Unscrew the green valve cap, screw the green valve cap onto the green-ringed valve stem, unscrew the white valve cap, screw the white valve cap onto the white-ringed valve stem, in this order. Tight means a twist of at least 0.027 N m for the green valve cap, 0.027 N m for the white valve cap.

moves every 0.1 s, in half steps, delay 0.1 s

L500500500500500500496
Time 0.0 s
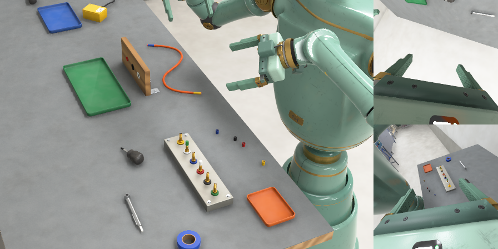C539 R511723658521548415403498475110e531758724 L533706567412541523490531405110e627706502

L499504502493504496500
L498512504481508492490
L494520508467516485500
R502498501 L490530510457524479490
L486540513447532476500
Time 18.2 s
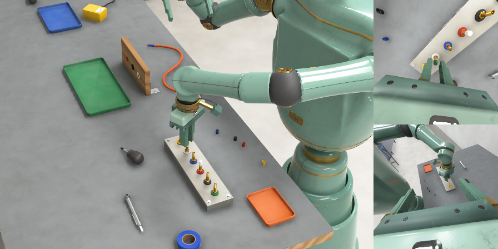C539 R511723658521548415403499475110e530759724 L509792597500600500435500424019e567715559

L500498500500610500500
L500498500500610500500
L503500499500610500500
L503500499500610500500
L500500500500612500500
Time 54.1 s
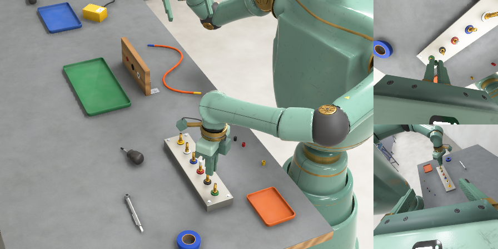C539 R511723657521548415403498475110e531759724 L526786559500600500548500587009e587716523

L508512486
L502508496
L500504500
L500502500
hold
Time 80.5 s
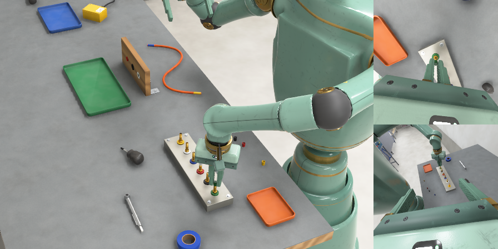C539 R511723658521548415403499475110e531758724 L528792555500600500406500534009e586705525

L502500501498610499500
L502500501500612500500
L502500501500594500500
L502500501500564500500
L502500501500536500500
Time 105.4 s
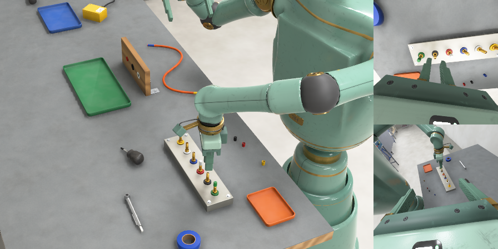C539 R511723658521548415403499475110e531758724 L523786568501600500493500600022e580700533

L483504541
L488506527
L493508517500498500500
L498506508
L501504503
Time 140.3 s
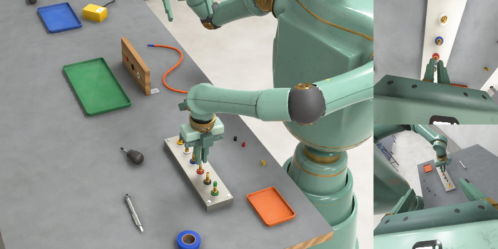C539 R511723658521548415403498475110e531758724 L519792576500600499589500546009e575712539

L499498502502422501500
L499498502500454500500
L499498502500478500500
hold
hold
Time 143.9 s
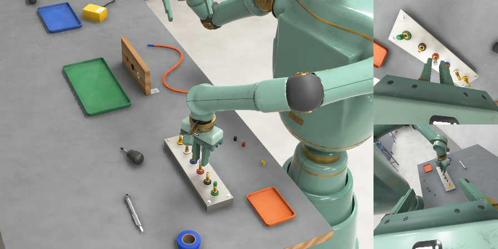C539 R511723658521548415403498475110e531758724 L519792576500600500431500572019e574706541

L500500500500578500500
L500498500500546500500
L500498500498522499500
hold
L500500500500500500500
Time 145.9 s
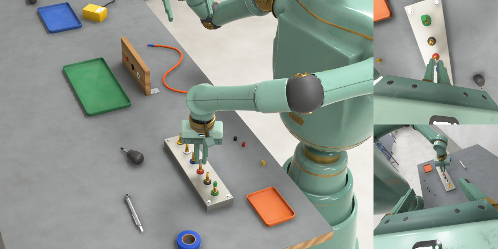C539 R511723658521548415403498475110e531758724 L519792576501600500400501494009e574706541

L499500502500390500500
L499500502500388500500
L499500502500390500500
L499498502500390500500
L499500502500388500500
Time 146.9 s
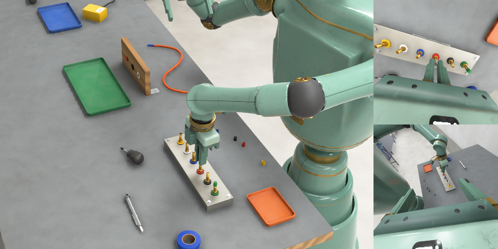C539 R511723658521548415403498475110e531758724 L519792576501600500554500416009e575708540

L500498500500388500500
L500498500500390500500
L500498500500390500500
L500500500500388500500
L500500500500388500500
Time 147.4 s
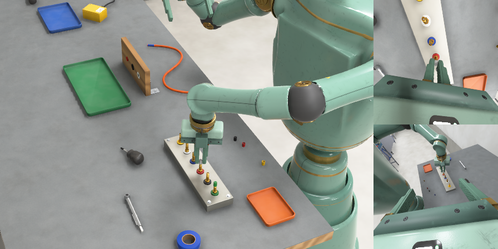C539 R511723658521548415403498475110e531758724 L519792576500600500600500505009e575710539

L500500500501390498500
L500500500501396498500
L500500500500422500500
L500500500502454501500
L500500500502478501500
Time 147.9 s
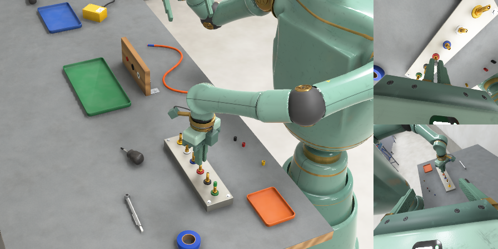C539 R511723658521548415403498475110e531758724 L519792576500600500560500580009e575713538

hold
hold
L500500500500502500510
hold
hold
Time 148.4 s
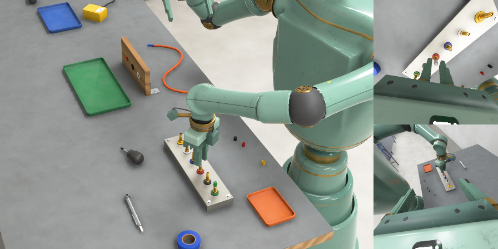C539 R511723658521548415403498475110e531758724 L518792576500600500556500583019e576713538

L502498501
L502498501500508500500
L500498500500546500500
L500500500499588502500
L502500501499608502500
L502500501500610500500
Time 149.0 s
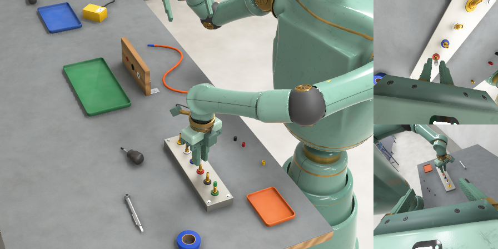C539 R511723658521548415403499475110e531758724 L518792576500600500580500560019e575713538

L500498500500610500500
L500498500499610502500
L502498501499612502500
L502500501500612500500
L501500498498612499500
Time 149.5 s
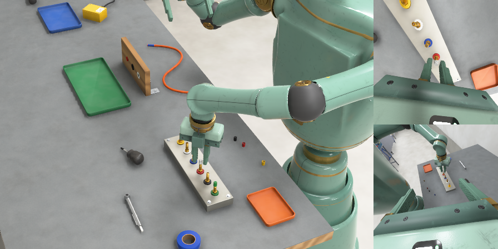C539 R511723658521548415403498475110e531758724 L518792576500600500592500461019e575710539

L501500498499610502500
L500498500499610502500
L502498501500612500500
L502500501500612500500
L500500500500610500500
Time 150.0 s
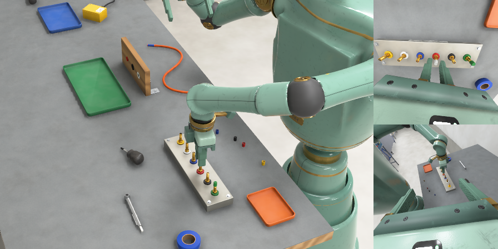C539 R511723658521548415403498475110e531758724 L519792576500600500512500401019e574708540

L500500500500610500500
L502500501499612502500
L502498501499612502500
L501498498500610500500
L501500498500610500500
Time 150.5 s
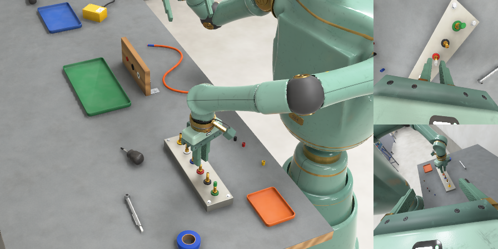C539 R511723658521548415403498475110e531758724 L519792576500600500420500440019e574707541

L500500500500612500500
L502498501500612500500
L502498501500610500500
L500500500500610500500
L500500500500610500500
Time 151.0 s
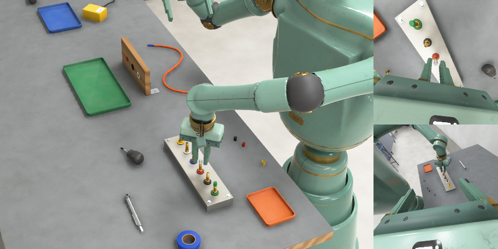C539 R511723658521548415403498475110e531758724 L519792576500600500408500539019e574706541

L501500498499610502500
L503500499499606502500
L500498500500580500500
L500498500500548500500
L500500500500522500500
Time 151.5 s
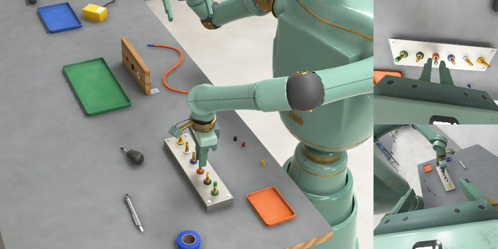C539 R511723658521548415403498475110e531758724 L519792576500600500477500597019e574705542

hold
hold
L502498501
L502498501500500500489
hold
hold
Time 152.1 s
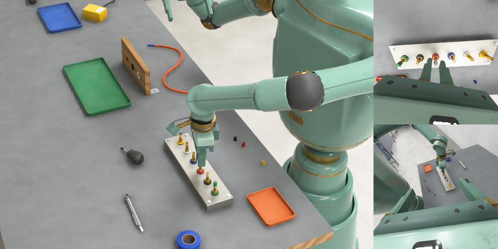C539 R511723658521548415403498475110e531758724 L519792576500600500487500599014e574705542

hold
L500500500500492500500
L500500500500452500497
L500500500500412500506
L500500500500394500500
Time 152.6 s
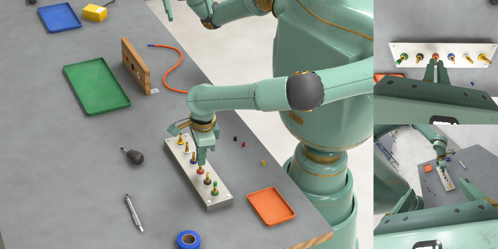C539 R511723658521548415403498475110e531758724 L519792576500600500472500596009e574705542

L500500500500390500500
L500500500500388500500
L502500501500390500500
L502500501502390501500
L500500500502388501500
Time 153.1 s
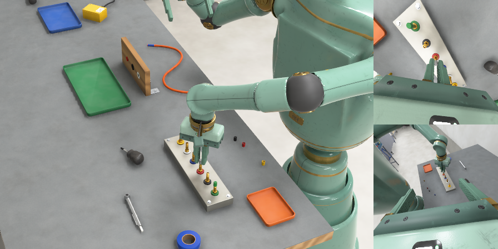C539 R511723658521548415403498475110e531758724 L519792576500600499404501526009e574706541

L500500500501388498500
L500498500501390498500
L500498500500390500500
L500498500500390500500
L500498500500390500500
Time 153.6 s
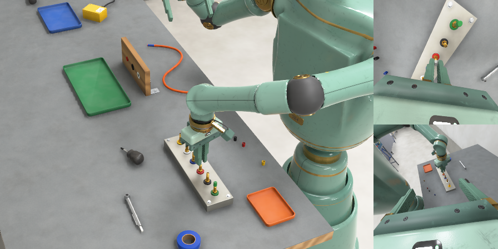C539 R511723658521548415403499475110e531758724 L519792576501600500429501430009e574707541

L500498500500388500500
L500498500500388500500
L500498500500390500500e500498500
L500498500500390500500
L500498500500388500500
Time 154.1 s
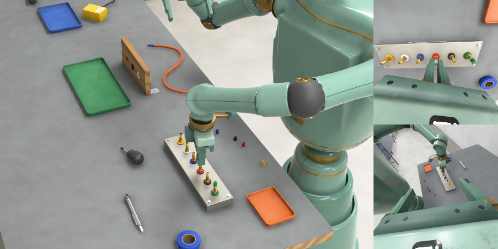C539 R511723658521548415403498475110e531758724 L519792576500600501525500403009e575708540

L500498500500388500500
L500498500500390500500
L500498500500390500500
L500498500500388500500
L500498500500388500500
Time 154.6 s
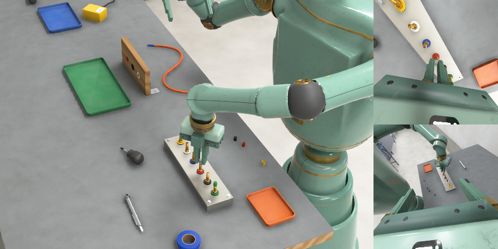C539 R511723658521548415403498475110e531758724 L519792576500600500596500473009e575710539

L500496500500388500500
L500496500502390501500
L502496501503394499500
L502496501501418498500
L500496500500448500500
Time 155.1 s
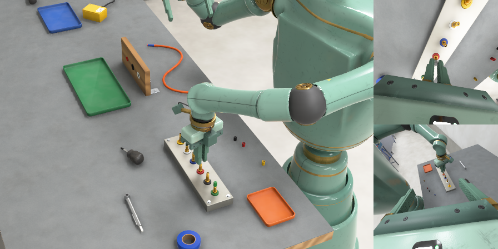C539 R511723658521548415403498475110e531758724 L519791576500600500573500569009e576712538

L501498503500476500500
L502500501500492500500
hold
hold
L500488500500502500500
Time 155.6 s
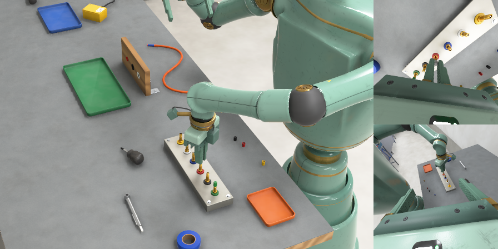C539 R511723658521548415403498475110e531758724 L519791576500600500553500585009e576713538

L500478504
L494476515500502500500
L489480530500504500500
L481486544500504500500
L477494551500504500500
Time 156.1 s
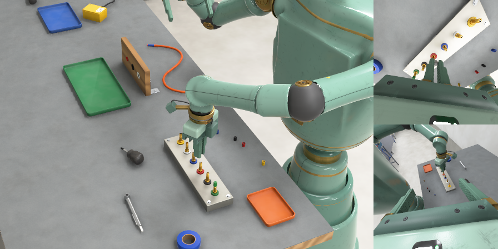C539 R511723657521548415403498475110e531758724 L517786579500600500555500583009e574710540

L477500556500504500500
L478502554500504500500
L479504548499504502500
L484508539501504503500
L491510525
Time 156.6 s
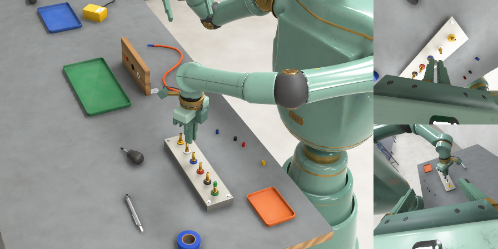C539 R511723658521548415403498475110e531758724 L511786593501600499558500581009e568712554

L495512513500502500500
L497508505500502500500
L499504502
L502502501
hold
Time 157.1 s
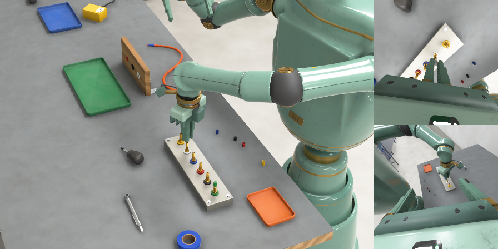C539 R511723658521548415403498475110e531758724 L509789597500600500560500580009e567714558

hold
hold
hold
L499504497500494500500
L496508498498490499500
L498508499498492499500
